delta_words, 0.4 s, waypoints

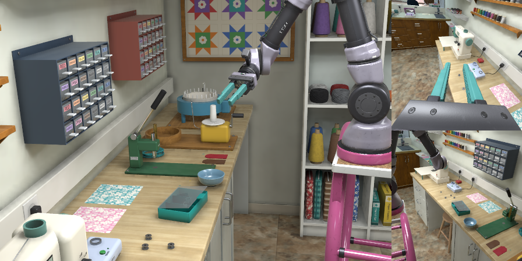R 81 360 1472, -51 34 -79, -84 -2 54, 29. Camera 801, -1 29 96, 100 3 0

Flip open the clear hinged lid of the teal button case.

R left 54 down 74 away 10 tipaway 1 cw 12 tipright 13 close 11
